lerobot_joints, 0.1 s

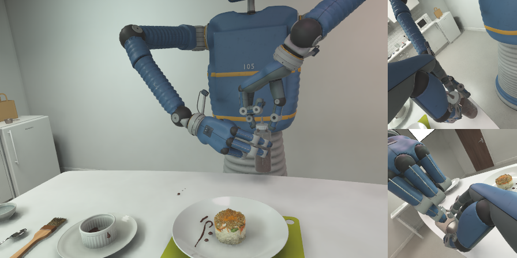R joints 94 23 39 96 -97 30 77, 593 93 137, -37 83 -43, 91 41 0, 50, tips 26 36 198, 42 112 200, 11 113 199, -18 69 90. L joints 117 29 44 96 158 44 94, 587 99 213, 1 -1 -100, 29 96 0, 24, tips 27 -39 198, 28 -107 200, 11 -70 120, -18 -65 107. Torso joints 463. Camera 1528 186 447, -91 -33 -25, -32 95 -7
{"right_j1.pos": 94.1, "right_j2.pos": 23.5, "right_j3.pos": 39.0, "right_j4.pos": 95.8, "right_j5.pos": -96.6, "right_j6.pos": 29.8, "right_j7.pos": 77.4, "right_grip.pos": 33, "right_thumb_x.pos": 26.0, "right_thumb_y.pos": 36.0, "right_thumb_z.pos": 197.8, "right_index_x.pos": 41.9, "right_index_y.pos": 112.1, "right_index_z.pos": 199.8, "right_middle_x.pos": 11.0, "right_middle_y.pos": 112.7, "right_middle_z.pos": 199.3, "right_ring_x.pos": -18.5, "right_ring_y.pos": 69.0, "right_ring_z.pos": 89.6, "left_j1.pos": 116.6, "left_j2.pos": 29.0, "left_j3.pos": 43.9, "left_j4.pos": 96.3, "left_j5.pos": 158.4, "left_j6.pos": 43.9, "left_j7.pos": 94.3, "left_grip.pos": 16, "left_thumb_x.pos": 26.6, "left_thumb_y.pos": -38.6, "left_thumb_z.pos": 197.6, "left_index_x.pos": 28.2, "left_index_y.pos": -107.1, "left_index_z.pos": 200.3, "left_middle_x.pos": 10.7, "left_middle_y.pos": -70.2, "left_middle_z.pos": 119.7, "left_ring_x.pos": -18.4, "left_ring_y.pos": -64.6, "left_ring_z.pos": 106.6, "t1.pos": 463.0}

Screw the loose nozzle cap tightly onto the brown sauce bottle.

{"right_j1.pos": 94.2, "right_j2.pos": 23.4, "right_j3.pos": 39.0, "right_j4.pos": 95.9, "right_j5.pos": -96.6, "right_j6.pos": 29.8, "right_j7.pos": 77.5, "right_grip.pos": 23, "right_thumb_x.pos": 30.1, "right_thumb_y.pos": 66.2, "right_thumb_z.pos": 190.8, "right_index_x.pos": 40.0, "right_index_y.pos": 95.6, "right_index_z.pos": 196.0, "right_middle_x.pos": 10.9, "right_middle_y.pos": 99.5, "right_middle_z.pos": 194.8, "right_ring_x.pos": -18.4, "right_ring_y.pos": 69.0, "right_ring_z.pos": 89.5, "left_j1.pos": 109.8, "left_j2.pos": 22.8, "left_j3.pos": 51.1, "left_j4.pos": 83.6, "left_j5.pos": 154.4, "left_j6.pos": 67.1, "left_j7.pos": 74.7, "left_grip.pos": 13, "left_thumb_x.pos": 26.6, "left_thumb_y.pos": -41.0, "left_thumb_z.pos": 197.5, "left_index_x.pos": 28.2, "left_index_y.pos": -101.2, "left_index_z.pos": 199.8, "left_middle_x.pos": 10.6, "left_middle_y.pos": -70.3, "left_middle_z.pos": 119.1, "left_ring_x.pos": -18.4, "left_ring_y.pos": -64.6, "left_ring_z.pos": 106.7, "t1.pos": 462.9}
